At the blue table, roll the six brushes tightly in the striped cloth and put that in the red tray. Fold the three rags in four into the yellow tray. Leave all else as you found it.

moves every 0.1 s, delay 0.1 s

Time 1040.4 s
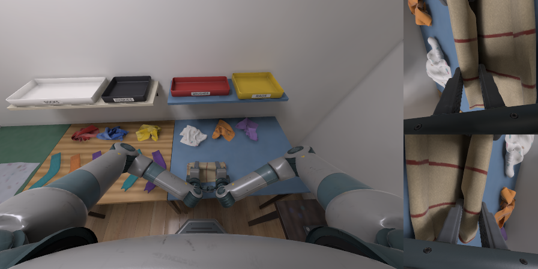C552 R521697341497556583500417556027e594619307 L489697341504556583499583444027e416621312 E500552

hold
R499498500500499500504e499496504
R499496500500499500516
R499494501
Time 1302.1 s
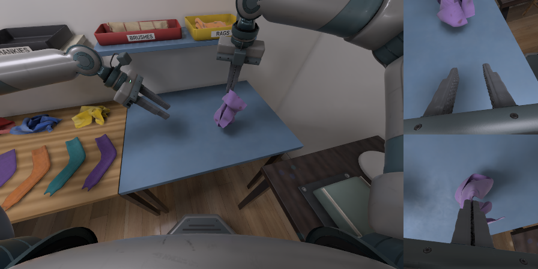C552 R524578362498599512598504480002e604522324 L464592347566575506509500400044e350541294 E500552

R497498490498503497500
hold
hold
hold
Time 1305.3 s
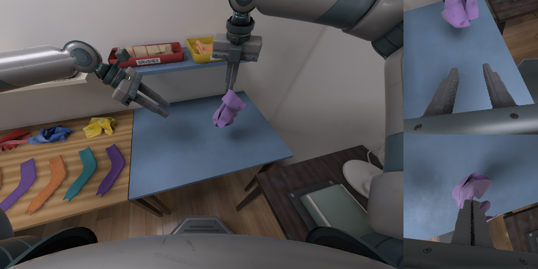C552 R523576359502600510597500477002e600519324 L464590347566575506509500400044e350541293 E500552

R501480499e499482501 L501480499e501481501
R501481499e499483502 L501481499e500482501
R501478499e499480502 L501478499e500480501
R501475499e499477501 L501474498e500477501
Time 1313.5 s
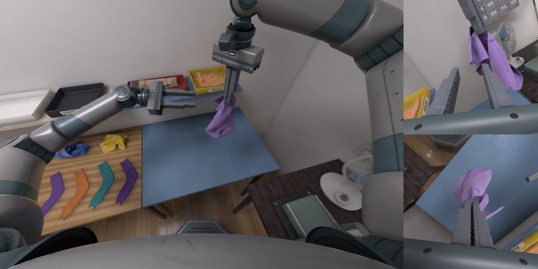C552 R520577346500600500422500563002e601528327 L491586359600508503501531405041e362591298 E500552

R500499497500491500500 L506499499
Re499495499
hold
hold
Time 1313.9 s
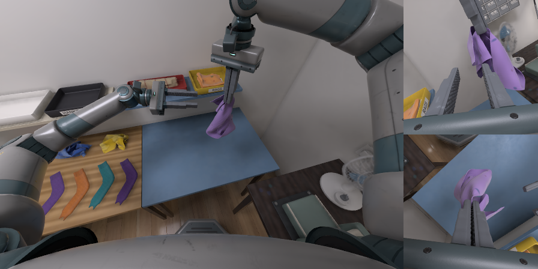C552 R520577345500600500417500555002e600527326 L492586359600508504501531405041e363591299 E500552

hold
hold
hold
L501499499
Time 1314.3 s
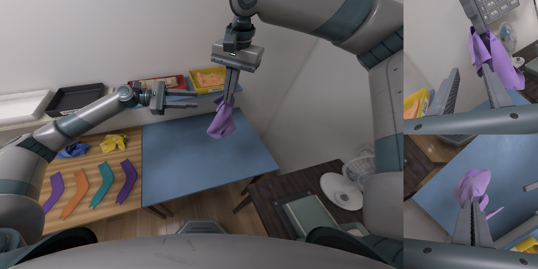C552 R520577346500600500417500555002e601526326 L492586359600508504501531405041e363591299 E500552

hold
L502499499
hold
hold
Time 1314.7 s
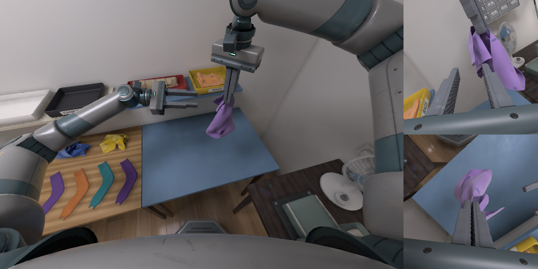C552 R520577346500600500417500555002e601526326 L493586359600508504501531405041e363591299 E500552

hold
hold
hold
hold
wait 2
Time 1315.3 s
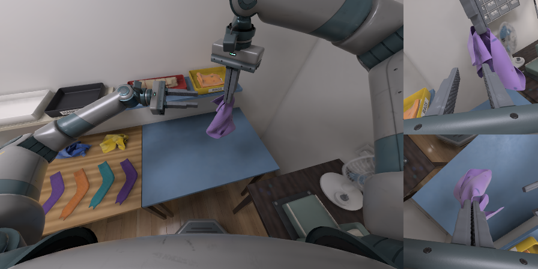C552 R520577346500600500417500555002e601526326 L493586359600508504501531405041e363591299 E500552

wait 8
L501500498
L506501498500501497500
L511501497500502494497
L516502497500503491500
L518502497500503489500
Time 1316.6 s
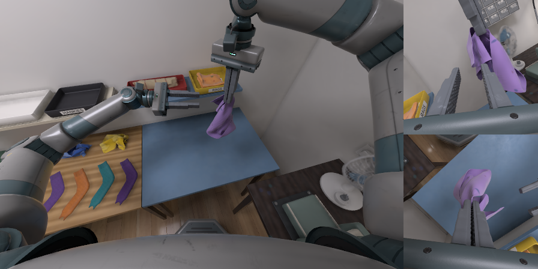C552 R520577346500600500417500555002e601526326 L495587359600504502501531405038e365595299 E500552

L520503496500503490500
L520502496500503492500
L520500497
L520499498500500498496
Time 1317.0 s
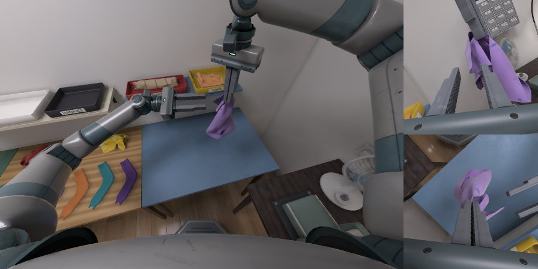C552 R520577346500600500417500555002e601526326 L502588358600492498500531405038e373605300 E500552

L520498498501500500500
L519497498
L516497498
L513498498
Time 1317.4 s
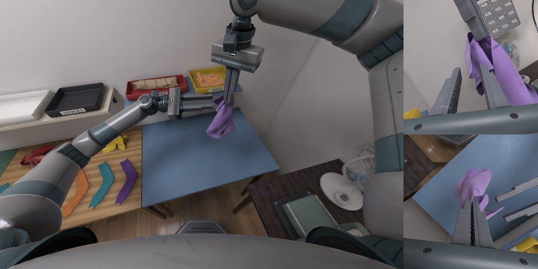C552 R520577346500600500417500555002e600526326 L508588358600492498500532405034e378608303 E500552

L508498498
hold
hold
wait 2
L500499499500500500466
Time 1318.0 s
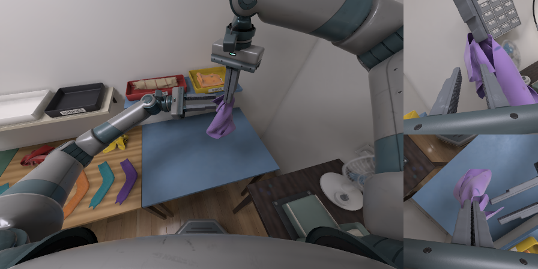C552 R520577346500600500417500555002e601526326 L511587357600492498500532405034e380608304 E500552

hold
hold
hold
hold
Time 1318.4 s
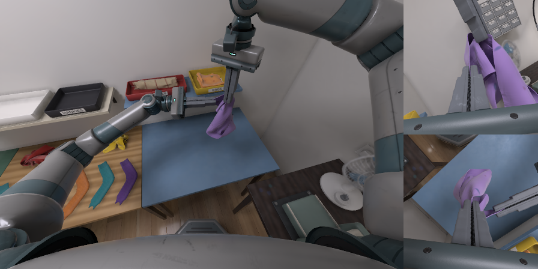C552 R520577346500600500417500555002e601526326 L511587357600492498500532405002e380608304 E500552

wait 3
R501499499500499500510
R501499499500499500507
R500499499500500500500
R500499498
R500499498500500500511
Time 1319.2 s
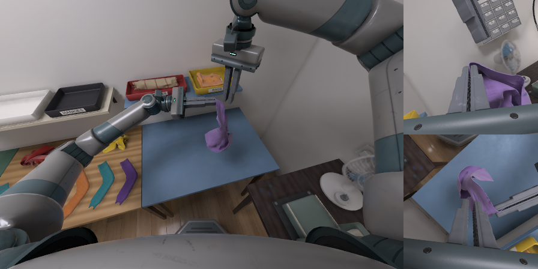C552 R520577346500600500416500555009e601526326 L511587357600492498500532405002e380608304 E500552

hold
R501498499
hold
R501498499500500500510
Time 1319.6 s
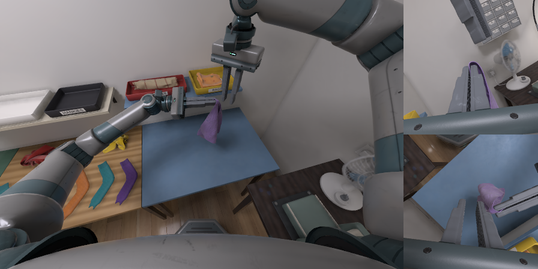C552 R520577346500600499416500555020e601526326 L511587357600492498500532405002e380608304 E500552

hold
R503496498500501500506 L500499498
R507493497499503501500 L498499498
R512489496497506503505 L495499497
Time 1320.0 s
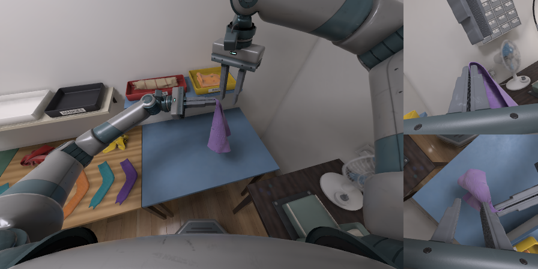C552 R521577346500600499417500555036e601526326 L511587357600492498500532405002e380608304 E500552

R518485495495509504500 L492499497
R522484495494510505503 L491499497
R523486495493510506500 L490499497e493498496
R521491496493510506500 L490499496
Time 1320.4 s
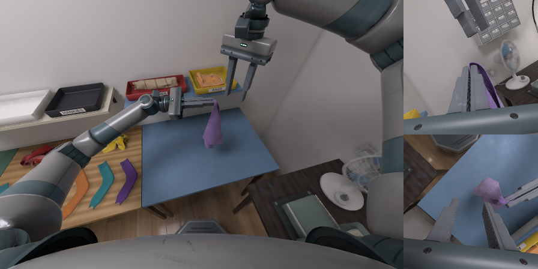C552 R526572345495600495422500563044e607526323 L508587357600492498500532405002e379608303 E500552

R519497497493510506500 L489498496499499502500
R516502497493509506500 L489498496498498504500
R515506497493508507500 L489496496496497506500
R515508498493507508500e522516488 L489496495495496509500
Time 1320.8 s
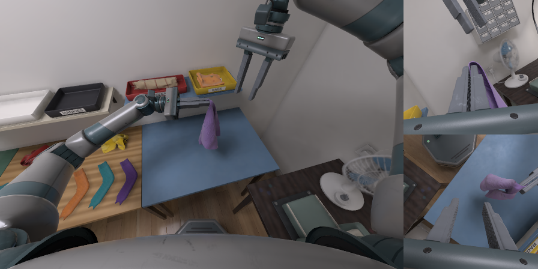C552 R533570344486598487430500572044e615529318 L504587356600494499501531405002e374605301 E500552

R516511498492507509500e522517487 L489495494494495511500
R515513498492507509500 L489495494493494513500
R515515497492508509500 L488494494492494515500
R514517498493508510503 L487493494491493517500
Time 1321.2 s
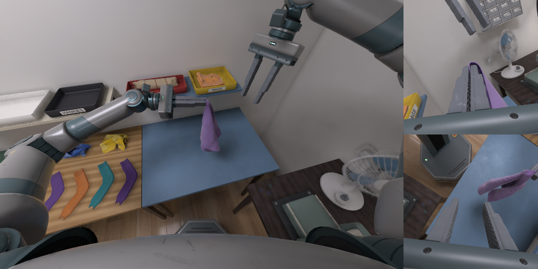C552 R539574343474594479437500578044e624535313 L500586355600507505503524403002e365592301 E500552

R513518498493507510500 L486493493490492518500e482423507
R511519498493507511500 L486493493490492518500e485425504
R510519498493506510500 L486494493490492518500e492434503
R508520499493506511500 L487495494489492519500
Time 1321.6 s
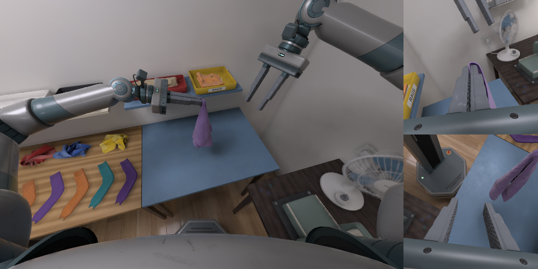C552 R543581343461588474445500583047e632543308 L496584353595528512509514401002e357566303 E500552

R507520499494506510500 L487495494489491519500
R505520499494506510500 L487495495490491518500
R502518498494506510500 L488496495491491517500
R499518498495506511500 L489497496491492516500
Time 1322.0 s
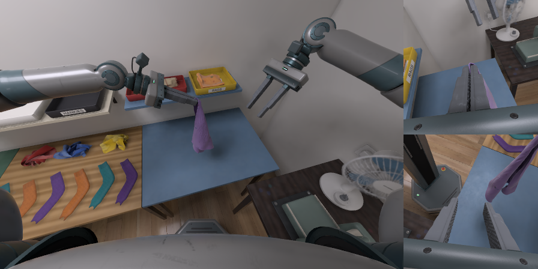C552 R546589343448580470451500587047e637552302 L491583351585551517517504402002e357545303 E500552

R497518498495506511500 L489498497491492516500
R496520499496506510500 L489498497491492516500
R494521499496505511500 L490498497491491517500
R492522498496506511500 L490498497491491517500
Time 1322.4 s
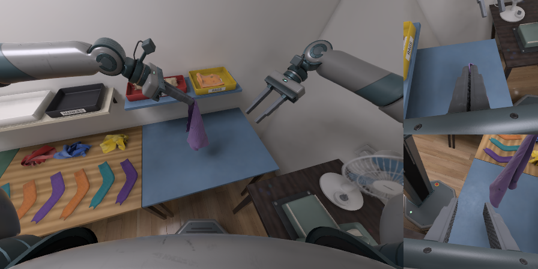C552 R545596343435570470458500591047e641560297 L487582350571568518527498404002e360533305 E500552

R491523498496506512500 L489499496491491517500
R490525498496506512500 L489499496491490518500
R490526498496505512500 L489498496491490518500
R489526498496505512500e501523492 L489497496492490518500
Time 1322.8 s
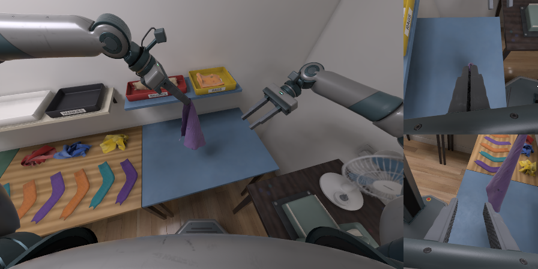C552 R543605343424558471464499593047e643568293 L483582350552583517539494408002e368521309 E500552

R489525499496506512500e500522493 L488498496492491517500e531470509
R489524499496506512500 L489497496492491517500e532472509
R489523498497505511500 L489497496492491516500e532475509
R489523498497505510500 L490497495492491516500
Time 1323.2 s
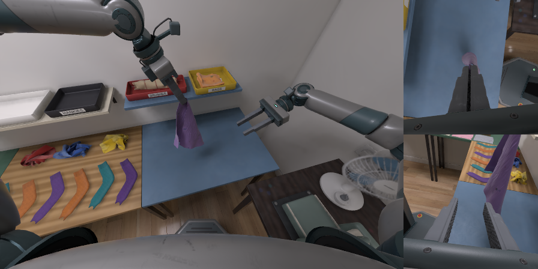C552 R539614343414544474471499596047e643576290 L479581349531594512551494414002e378510312 E500552

R490521499497505509500 L490498496493492515500
R490519499497504509500 L492497496493493513500
R491517499498503508500 L492498496494493512500
R492515499498503507500 L493498496495494510500
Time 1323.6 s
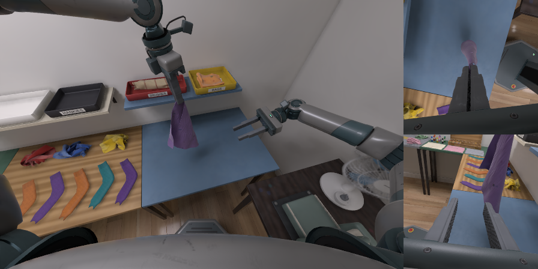C552 R535622343408532478476500597047e642584287 L476580348512599505560497420002e388503315 E500552

R494512498498503505500 L494498497496495508500
R495508498499502504500 L495498497497497506500
hold
hold
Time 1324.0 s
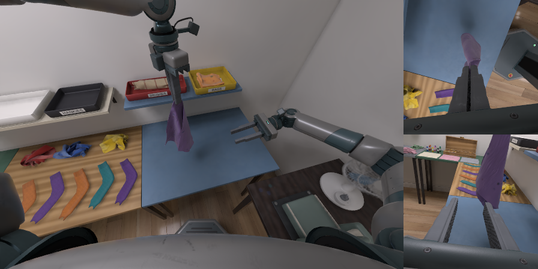C552 R533627343405525480479500598047e640590286 L474580347501600500566499425002e395500316 E500552

hold
hold
hold
L498499499
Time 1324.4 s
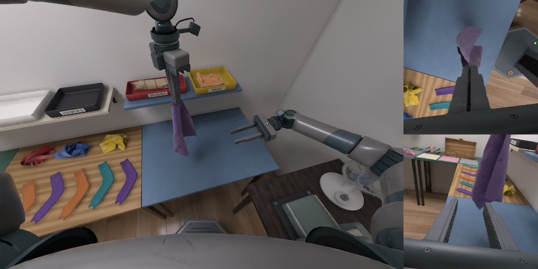C552 R533627343405524480480500598047e640591286 L474579347500600499566500425002e395499316 E500552

R498498499 L497500499
hold
L498500498
R498499499
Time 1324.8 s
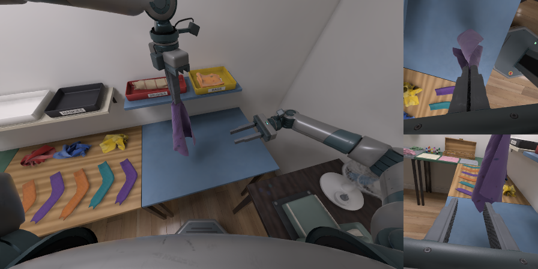C552 R533627343405524480480500598047e640591286 L473580347500600500566500425002e395500316 E500552

hold
hold
hold
hold
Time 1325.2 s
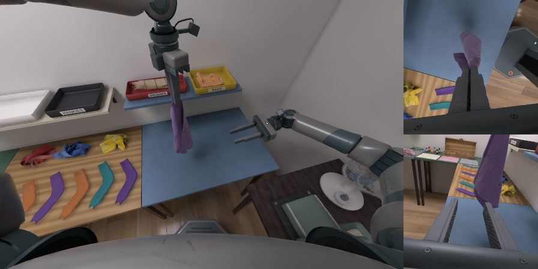C552 R533627343405524480480500598047e640591286 L473580347500600500566500425002e395500316 E500552

hold
hold
hold
hold
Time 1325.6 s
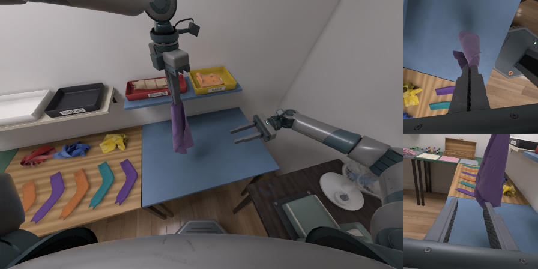C552 R533627343405524480480500598047e640591286 L473580347500600500566500425002e395500316 E500552

hold
hold
hold
hold
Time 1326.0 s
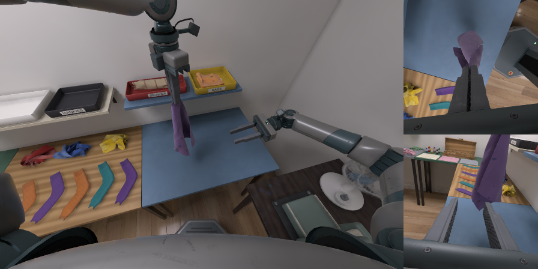C552 R533627343405524480480500598047e640591286 L473580347500600500566500425002e395500316 E500552

hold
hold
hold
hold
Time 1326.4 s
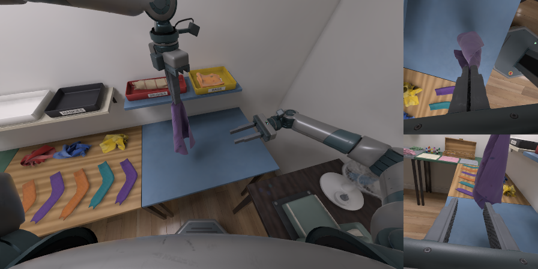C552 R533627343405524480480500598047e640591286 L473580347500600500566500425002e395500316 E500552

hold
hold
hold
hold
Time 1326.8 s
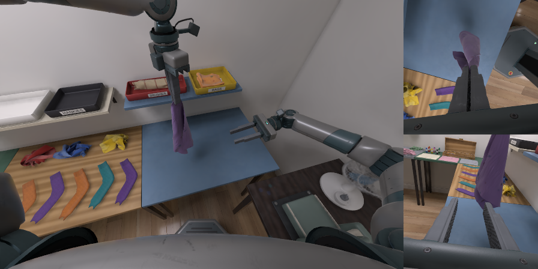C552 R533627343405524480480500598047e640591286 L473580347500600499566500425002e395500316 E500552

hold
hold
hold
hold
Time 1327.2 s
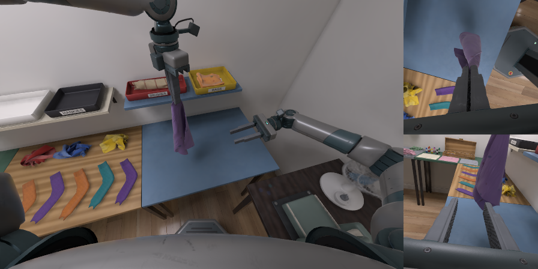C552 R533627343405524480480500598047e640591286 L473580347500600499566500425002e395500316 E500552

hold
hold
hold
hold
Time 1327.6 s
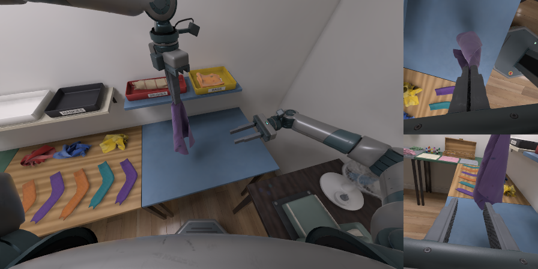C552 R533627343405524480480500598047e640591286 L473580347500600499566500425002e395500316 E500552

hold
hold
hold
hold
